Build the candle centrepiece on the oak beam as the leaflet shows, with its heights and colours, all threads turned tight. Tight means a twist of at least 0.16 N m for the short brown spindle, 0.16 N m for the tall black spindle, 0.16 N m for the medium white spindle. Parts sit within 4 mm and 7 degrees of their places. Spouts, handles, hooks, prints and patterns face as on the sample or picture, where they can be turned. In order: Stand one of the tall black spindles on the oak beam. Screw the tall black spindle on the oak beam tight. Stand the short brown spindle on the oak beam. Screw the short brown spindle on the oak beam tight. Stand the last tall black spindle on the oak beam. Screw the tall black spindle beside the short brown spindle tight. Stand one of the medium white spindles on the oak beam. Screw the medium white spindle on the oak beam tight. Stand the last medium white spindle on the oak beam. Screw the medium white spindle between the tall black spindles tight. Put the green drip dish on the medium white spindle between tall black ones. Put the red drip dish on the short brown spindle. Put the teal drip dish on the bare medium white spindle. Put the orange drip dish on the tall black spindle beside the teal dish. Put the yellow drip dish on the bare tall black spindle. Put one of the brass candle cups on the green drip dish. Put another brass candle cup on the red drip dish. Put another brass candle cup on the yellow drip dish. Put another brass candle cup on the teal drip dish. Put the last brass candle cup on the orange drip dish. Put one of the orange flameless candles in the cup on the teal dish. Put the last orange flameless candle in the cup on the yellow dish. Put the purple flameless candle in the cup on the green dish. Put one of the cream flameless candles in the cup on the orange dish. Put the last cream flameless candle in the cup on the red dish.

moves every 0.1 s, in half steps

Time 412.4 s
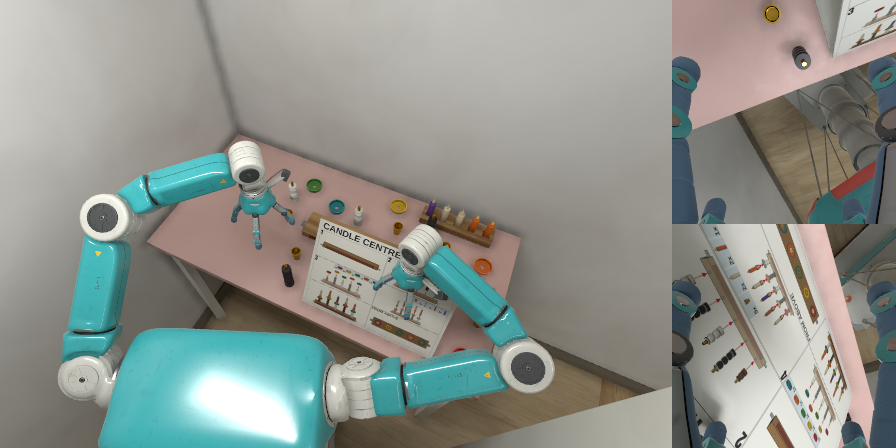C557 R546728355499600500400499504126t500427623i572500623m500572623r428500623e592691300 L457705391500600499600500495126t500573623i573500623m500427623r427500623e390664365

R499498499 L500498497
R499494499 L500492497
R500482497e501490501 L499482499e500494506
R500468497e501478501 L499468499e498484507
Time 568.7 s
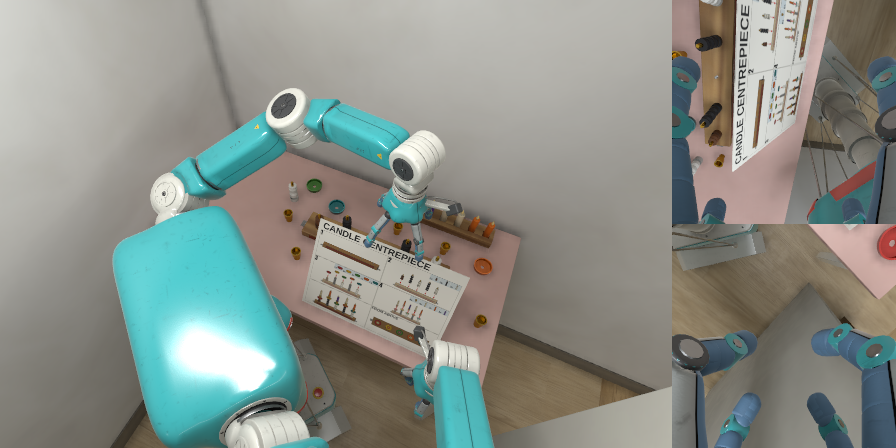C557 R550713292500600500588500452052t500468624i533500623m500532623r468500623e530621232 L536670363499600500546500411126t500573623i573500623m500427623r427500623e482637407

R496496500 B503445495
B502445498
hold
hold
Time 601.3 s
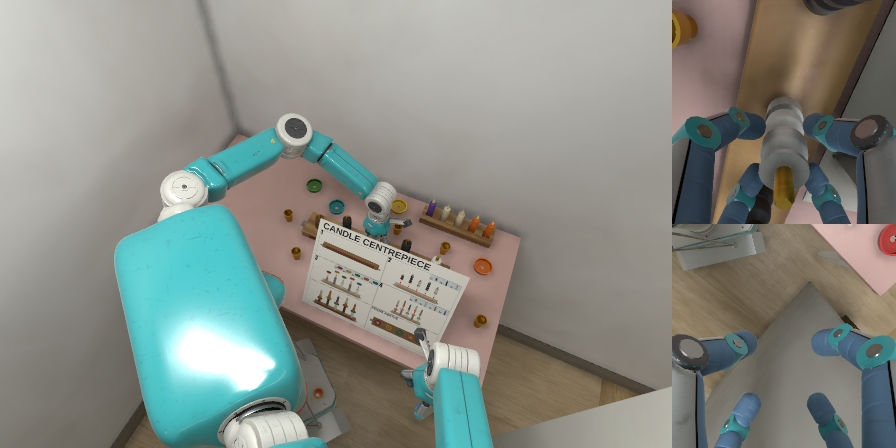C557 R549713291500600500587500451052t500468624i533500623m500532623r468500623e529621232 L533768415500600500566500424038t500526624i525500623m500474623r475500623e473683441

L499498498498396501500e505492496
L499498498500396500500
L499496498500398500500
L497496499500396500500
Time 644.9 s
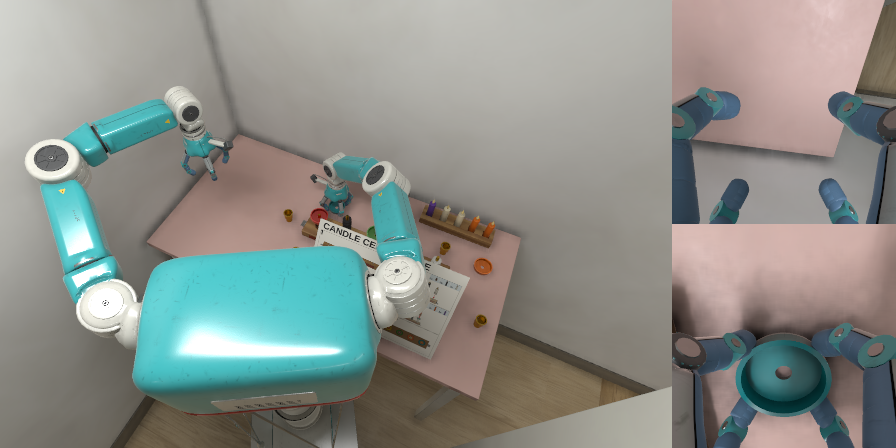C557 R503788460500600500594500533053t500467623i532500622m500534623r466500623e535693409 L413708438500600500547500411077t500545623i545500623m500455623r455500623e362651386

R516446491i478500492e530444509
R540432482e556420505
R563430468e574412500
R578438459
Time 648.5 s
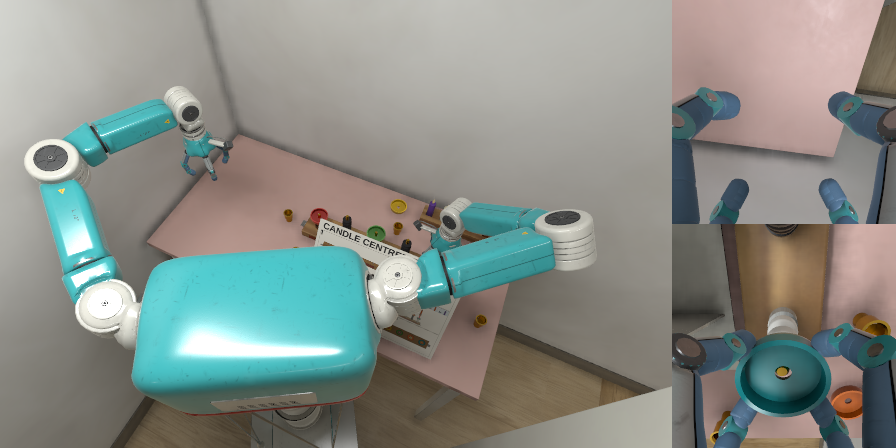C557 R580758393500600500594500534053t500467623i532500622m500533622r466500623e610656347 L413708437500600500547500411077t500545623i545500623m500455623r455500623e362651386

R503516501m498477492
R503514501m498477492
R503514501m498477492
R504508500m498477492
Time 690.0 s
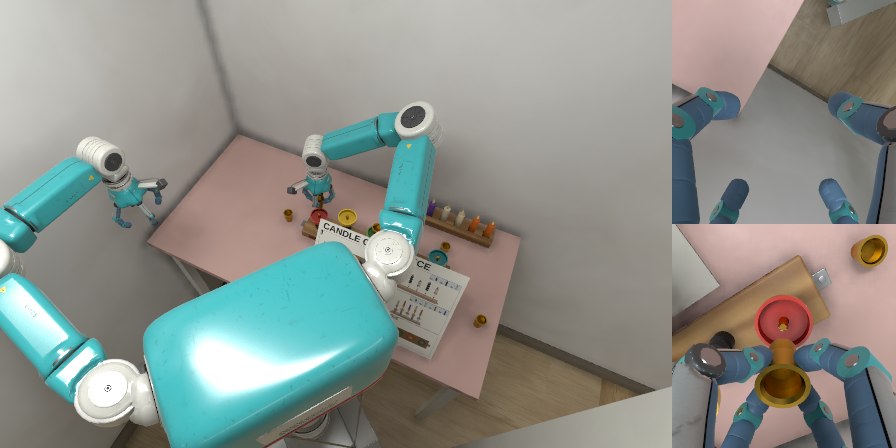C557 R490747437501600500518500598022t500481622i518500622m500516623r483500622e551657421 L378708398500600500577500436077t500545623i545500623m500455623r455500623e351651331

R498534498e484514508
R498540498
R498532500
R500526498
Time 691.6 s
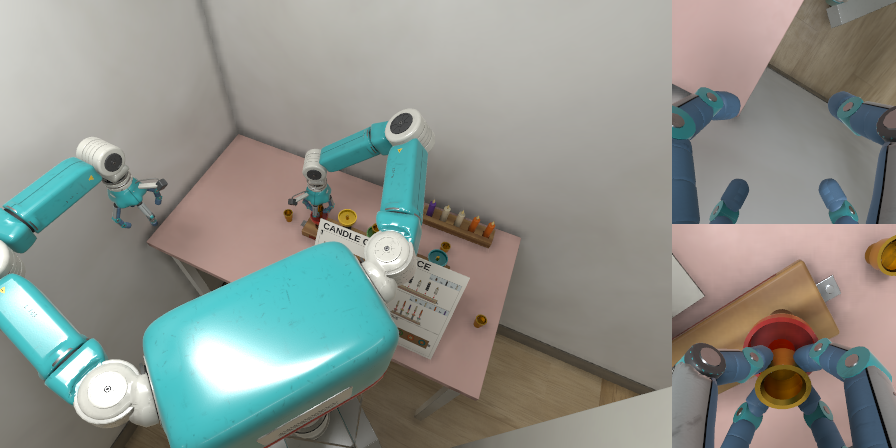C557 R489761437501600500518500598022t500481622i518500622m500516622r483500622e547665424 L378708398500600500577500436077t500545623i545500623m500455623r455500623e351651331

R502520500
R502518500
R502518500
Rm500463469r536500472
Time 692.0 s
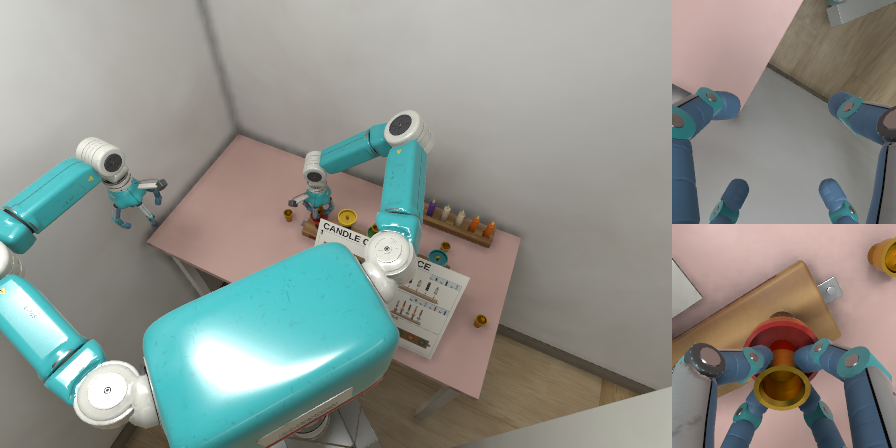C557 R489762437500600500518500598022t500481622i517500622m500516622r482500622e546666424 L378708397500600501577500436077t500545623i545500623m500455623r455500623e351651331

hold
hold
R502502500
R502490500
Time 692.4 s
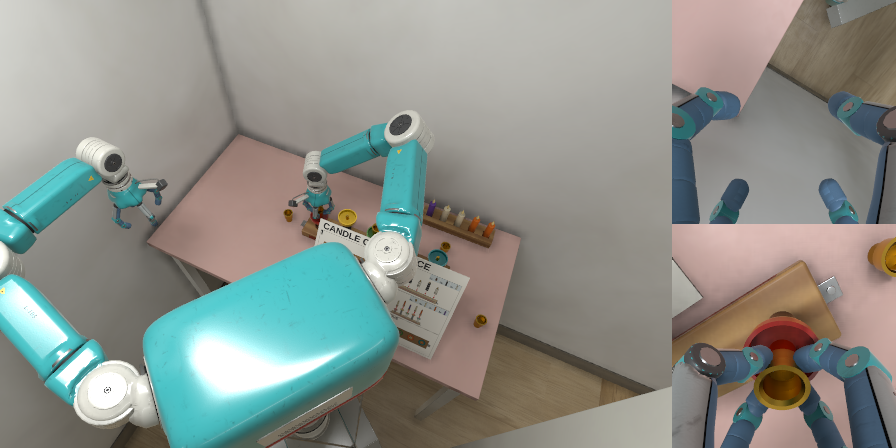C557 R489762437500600500518500598022t500481622i518500622m500516622r483500622e547666424 L378708397500600500577500436077t500545623i545500623m500455623r455500623e351651331

R502490500
hold
hold
R502496498
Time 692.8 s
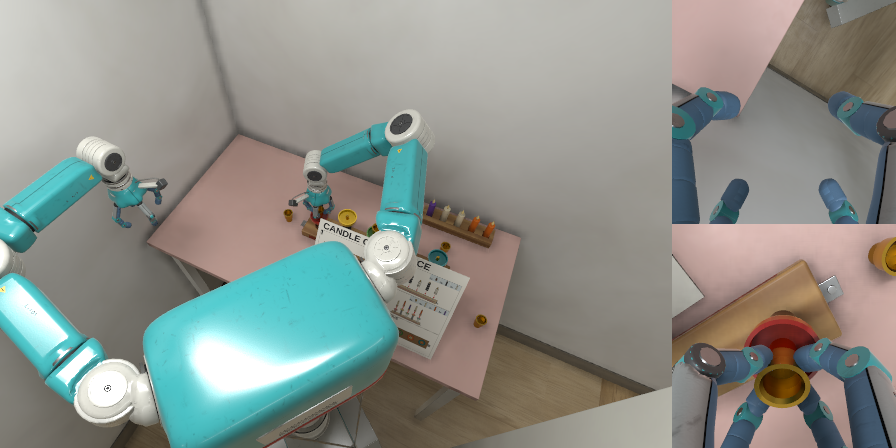C557 R489762437501600500518500598022t500481622i518500622m500516622r483500622e547665424 L378708398500600500577500436077t500545623i545500623m500455623r455500623e351651331

hold
hold
hold
hold
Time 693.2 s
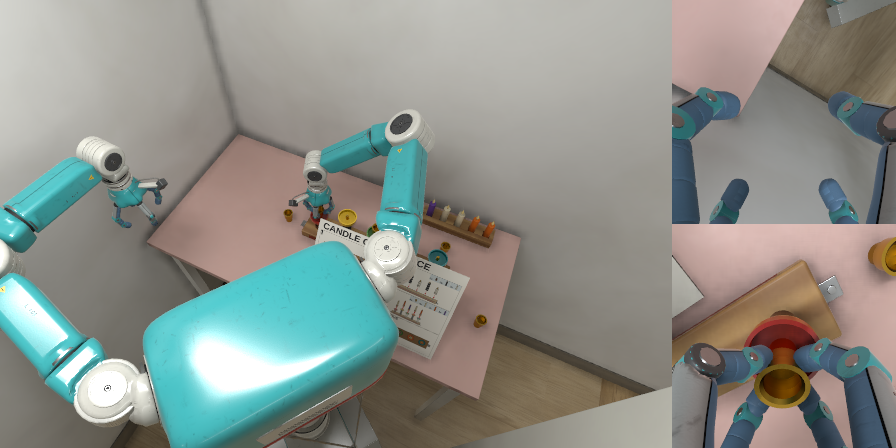C557 R489762437500600500518500598022t500481622i518500622m500516622r483500622e547665424 L378708398500600500577500436077t500545623i545500623m500455623r455500623e351651331

hold
hold
hold
Rt500520489i472500482m500471481r527500483
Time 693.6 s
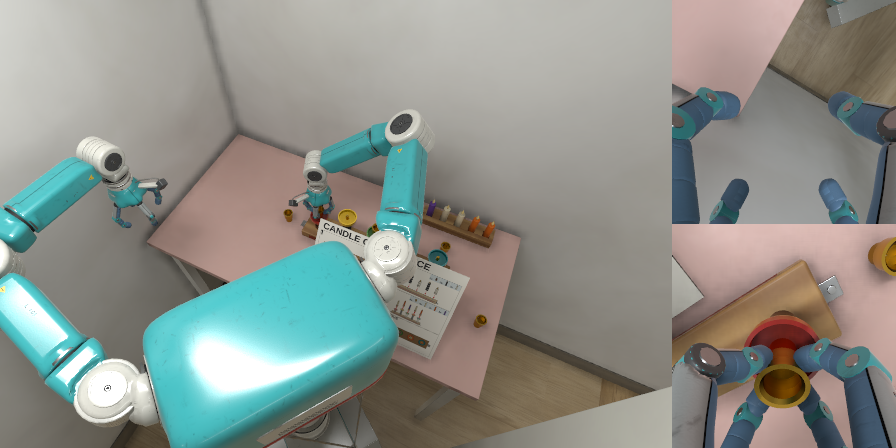C557 R489762437500600500518500598022t500481622i518500622m500516622r483500622e547665424 L378708398500600500577500436077t500545623i545500623m500455623r455500623e351651331

R500494500t500506497i491500496m500490496r509500496
R500492500t500499500i501500500m500501500r499500500
R500492500t500498500i502500500m500502500r498500500
Rt500497500i503500500m500503500r497500500
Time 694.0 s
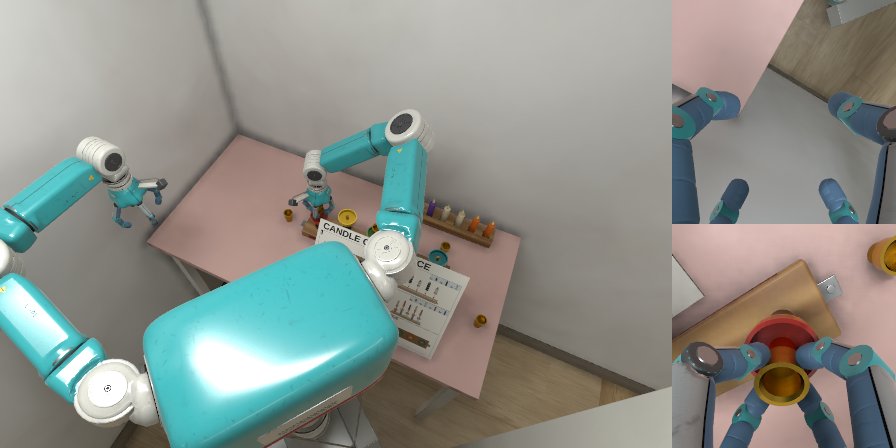C557 R489761437501600500518500598027t500478623i520500623m500518623r480500623e547665424 L378708398500600500577500436077t500545623i545500623m500455623r455500623e351651331

Rt500497500i504500500m500505500r496500500
Rt500486500i513500500m500515500r486500500
Rt500486500i515500500m500517500r485500500
R502498498t500490500
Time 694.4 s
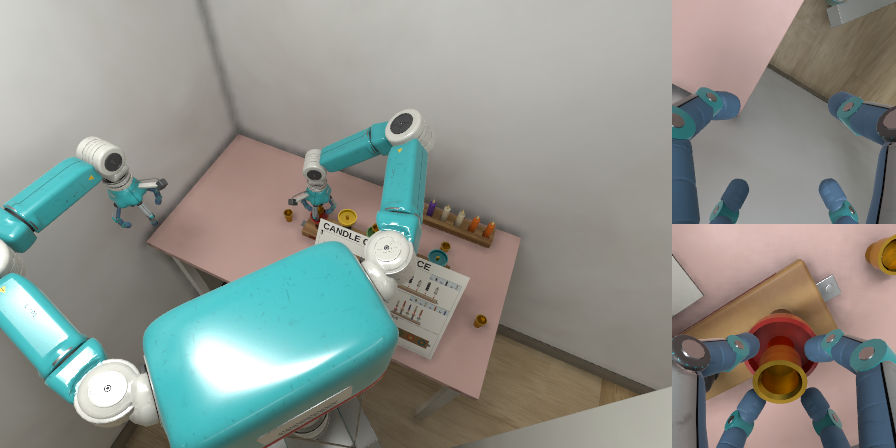C557 R489761437501600500518500598049t500467623i530500623m500529623r470500623e547665424 L378708398500600500577500436077t500545623i545500623m500455623r455500623e351651331

Rt500496500i507500500m500508500r493500500
hold
hold
hold
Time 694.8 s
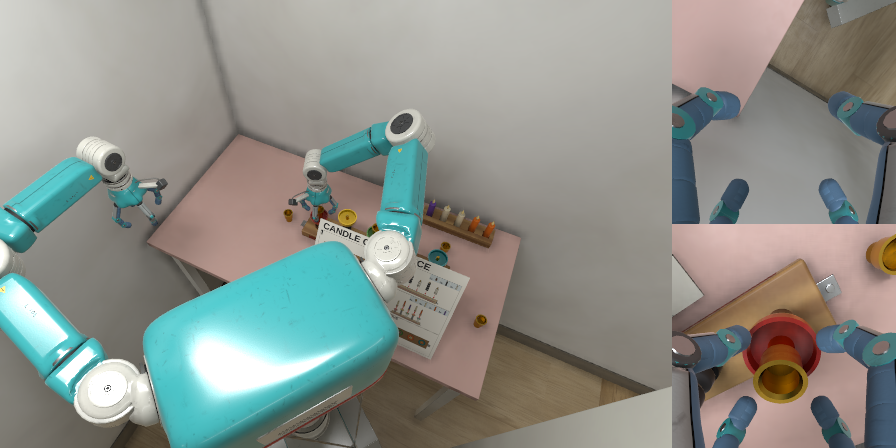C557 R489761437501600500518500598061t500463623i536500623m500537623r463500623e547665424 L378708398500600500577500436077t500545623i545500623m500455623r455500623e351651331

hold
R500490498
R500470498
R490452502
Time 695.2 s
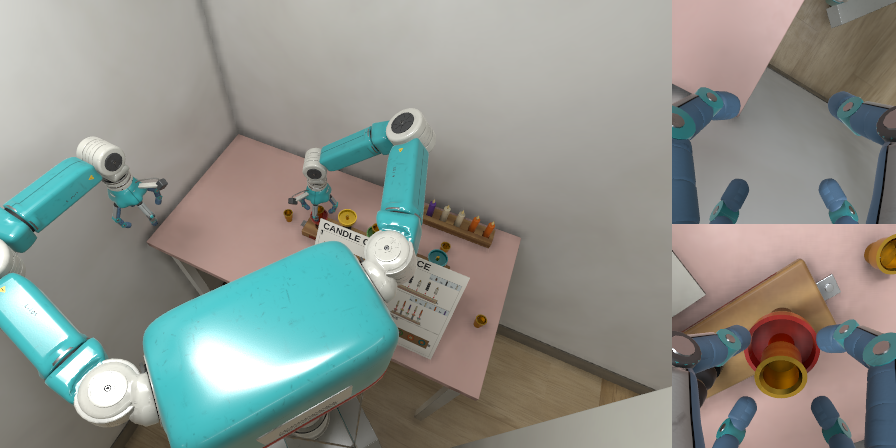C557 R489759437501600500518500598061t500463623i536500623m500537623r463500623e548664424 L378708398500600500577500436077t500545623i545500623m500455623r455500623e351651331

R458454516
R428468529
R410486533
R410504535
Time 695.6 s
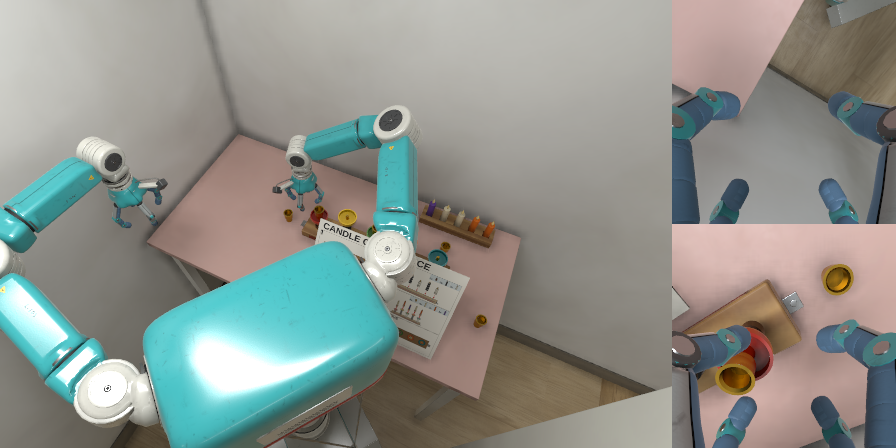C557 R476752442501600500518500598061t500463623i536500623m500537623r463500623e537663425 L378708398500600500577500436077t500545623i545500623m500455623r455500623e351651331

R422532531500500502500e418536505
R440554523
R464560514
R486552504
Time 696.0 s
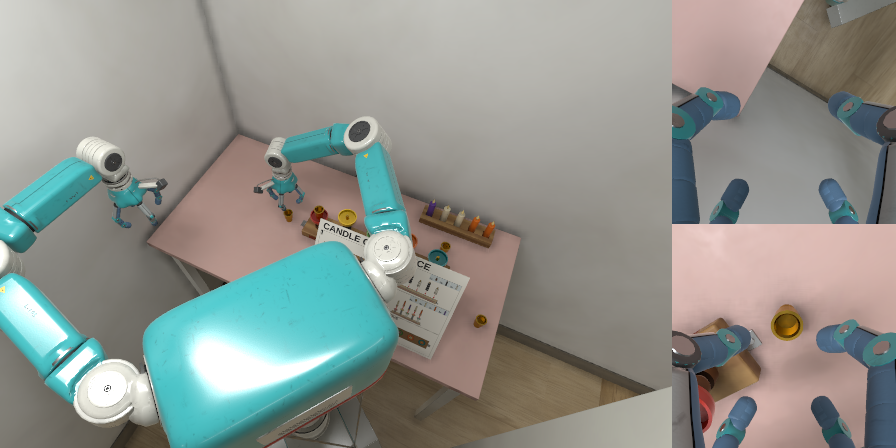C557 R462762448500600499518501598061t500463623i536500623m500537623r463500623e522673426 L378708398500600500577500436077t500545623i545500623m500455623r455500623e351651331

R498530500
hold
hold
hold
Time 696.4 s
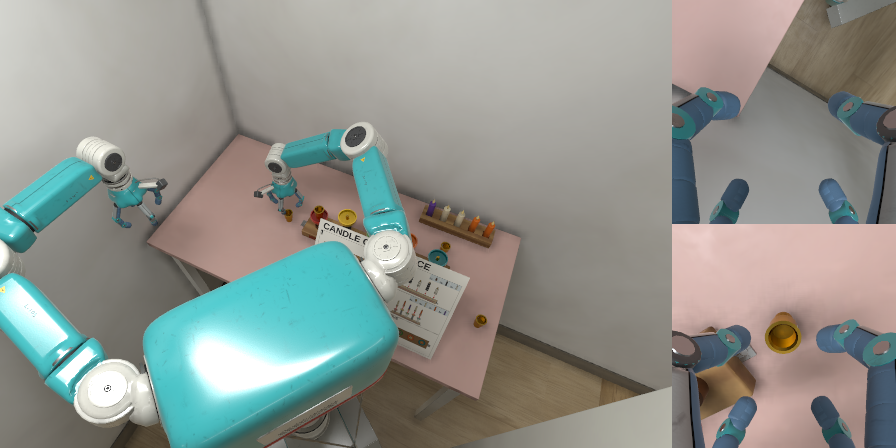C557 R462767448500600500518500598061t500463623i536500623m500537623r463500623e521676426 L378708398500600500577500436077t500545623i545500623m500455623r455500623e351651331

R500520498t500505500i496500500m500495500r504500500
R500544496
R500558496t500505500i496500500m500495500r504500500
R500556498t500505500i496500500m500495500r504500500
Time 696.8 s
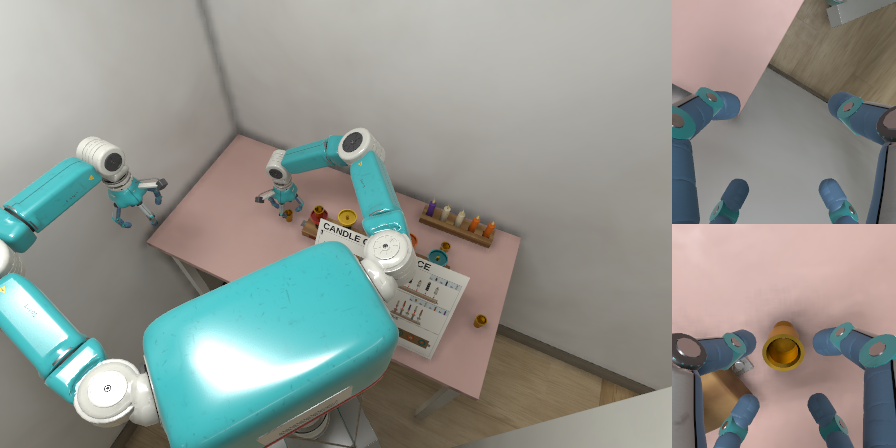C557 R461773448500600500518500598053t500467623i533500623m500533623r466500623e519682425 L378708398500600500577500436077t500545623i545500623m500455623r455500623e351651331

R500546498t500505500i496500500m500495500r504500500
R500532498t500505500i496500500m500495500r504500500
R500514498t500505500i496500500m500495500r504500500
Rt500505500i496500500m500495500r504500500
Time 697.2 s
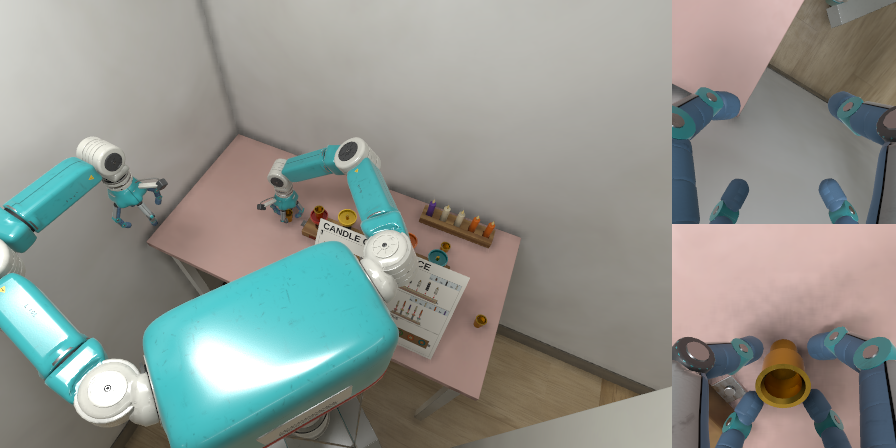C557 R461783447500600500518500598040t500474623i529500623m500527623r471500623e517688424 L378708398500600500577500436077t500545623i545500623m500455623r455500623e351651331

Rt500505500i496500500m500495500r504500500
Rt500505500i496500500m500495500r504500500
Rt500504500i496500500m500495500r504500500
Rt500505500i496500500m500495500r504500500
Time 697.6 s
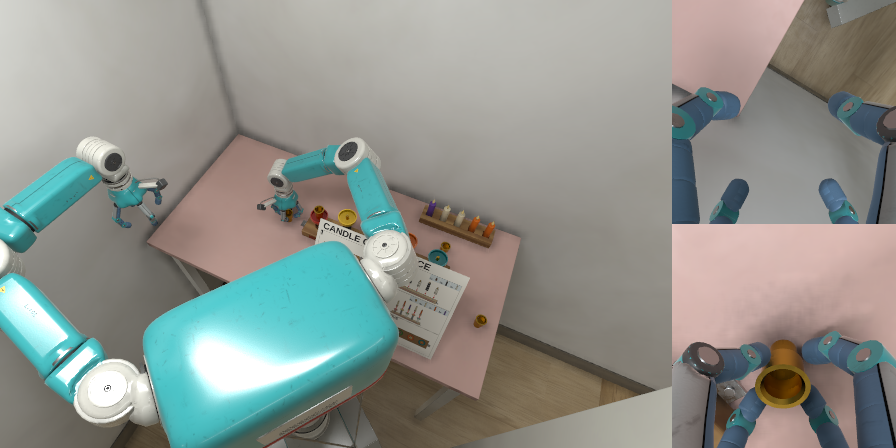C557 R461783447500600500518500598029t500479623i524500623m500522623r475500623e517688424 L378708398500600500577500436077t500545623i545500623m500455623r455500623e351651331

Rt500505500i496500500m500495500r504500500
Rt500499500i496500501m500499500r504500501
R502498500i496500500r504500500
Rt500499499i496500500r505500500
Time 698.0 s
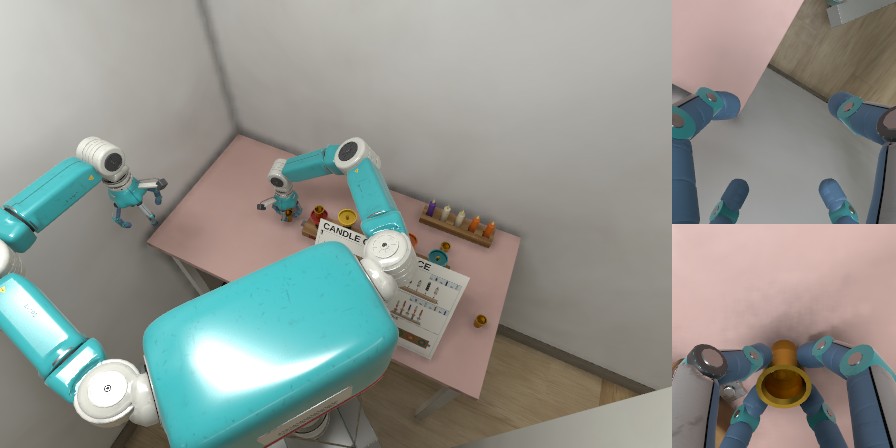C557 R461783448500600500518500598028t500480623i520500623m500520624r479500623e517688424 L378708398500600500577500436077t500545623i545500623m500455623r455500623e351651331

Ri495500500r506500500
Rt500507497i491500496m500490496r509500496
Rt500518491i476500486m500474486r524500486
R500498498t500526483i464500472m500463472r536500472
Rt500527482i463500470m500462470r537500470
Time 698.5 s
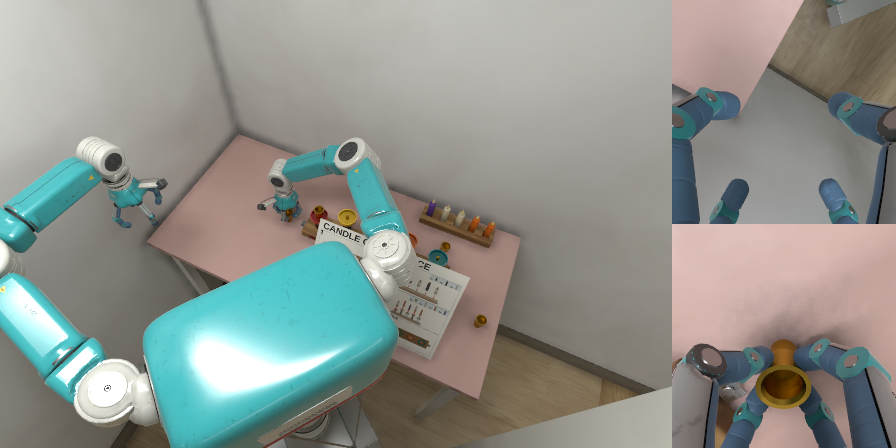C557 R461783448500600500518500598023t500482622i518500623m500518623r482500623e517688424 L378708398500600500577500436077t500545623i545500623m500455623r455500623e351651331

Rm500463470
Ri464500471
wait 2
R514472504e510476506
R530446512
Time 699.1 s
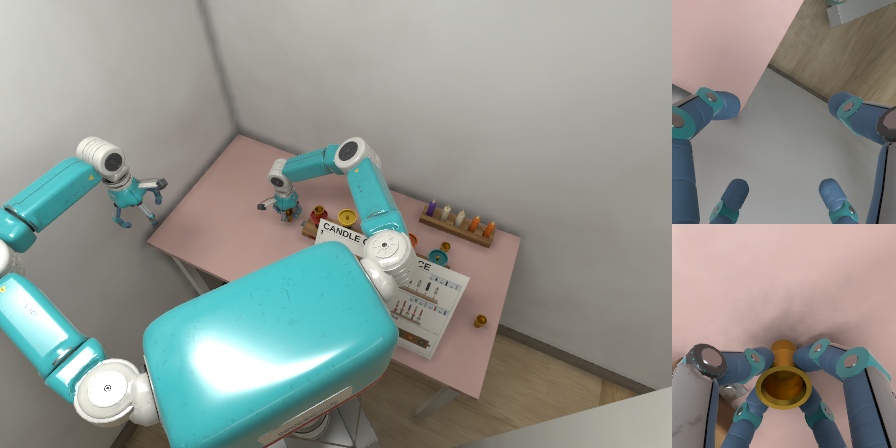C557 R462781448500600500518500598022t500482622i517500622m500517622r482500622e518686424 L378708398500600500577500436077t500545623i545500623m500455623r455500623e351651331

R554434527
R576438535
R586440541
R588440537e574456499 Le500500500
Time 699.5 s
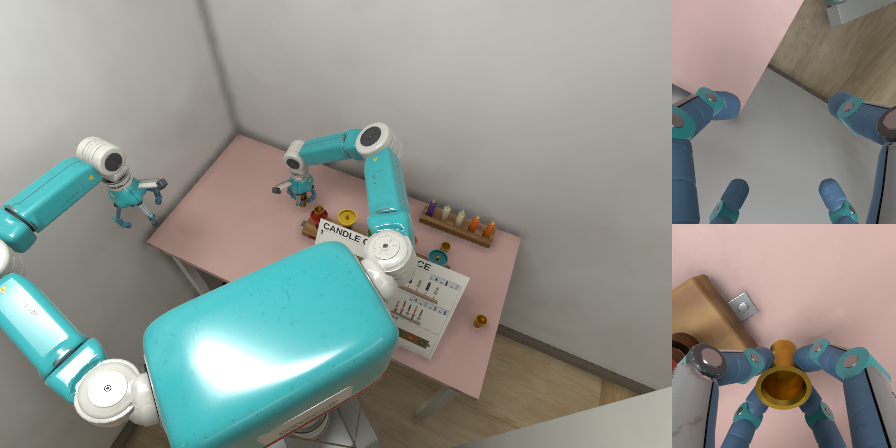C557 R477768456500600500518500598022t500482622i517500622m500517622r482500622e532676426 L378708398500600500577500436077t500545623i545500623m500455623r455500623e351651331

R588438519e580450491
R588434495e584446485
R580430469
R571430449
